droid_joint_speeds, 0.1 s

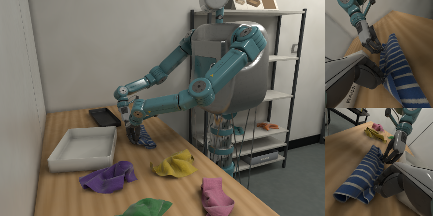R joints 43 24 -45 60 77 -68 -59, 480 -160 21, -17 -1 -98, 27 96 -5, 0, tips 15 44 122, 21 55 125, 4 55 124. L joints 52 5 -64 49 74 -52 -43, 497 -16 22, -10 0 -99, -31 95 3, 0, tips 15 -44 122, 21 -58 125, 4 -55 124. Torso joints 376. Base. Camera 800 1097 532, -36 -89 -29, -92 38 -2

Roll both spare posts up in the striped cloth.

[0.04, -0.04, 0.01, -0.11, 0.01, -0.01, -0.06, 0.86, -0.001, -0.011, 0.002, 0.000, 0.000, 0.000, 0.000, 0.000, 0.000, 0.01, -0.01, 0.01, -0.04, 0.02, 0.00, -0.03, 0.90, 0.002, 0.040, 0.007, 0.001, -0.025, 0.005, 0.001, -0.016, 0.002, 0.000, 0.000, 0.000, 0.00]
